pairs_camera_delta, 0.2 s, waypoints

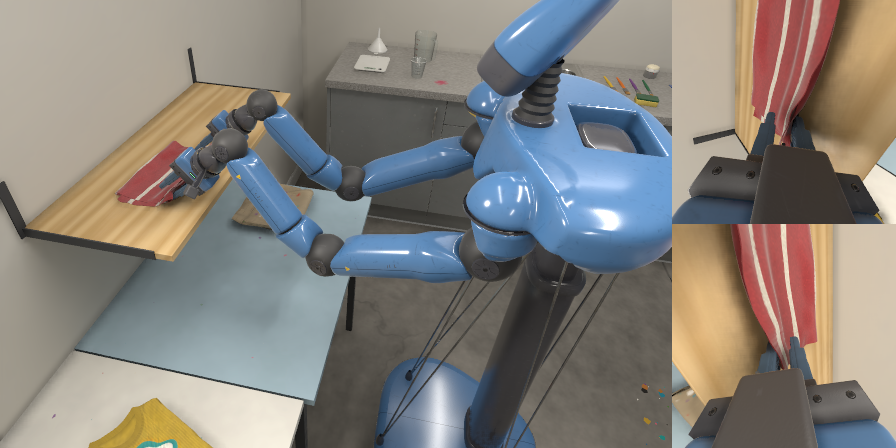R -354 -197 1276, -77 42 48, -61 -69 -38, 19. L -393 -85 1136, -75 36 56, 61 69 38, 26. Base. Camera 1851, 2 -78 -62

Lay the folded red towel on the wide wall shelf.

R: position x=-2 y=-3 z=-1 rotation rx=-0.3 ry=-0.2 rz=+0.3 grip=+15 | L: position x=-3 y=-3 z=-2 grip=+8
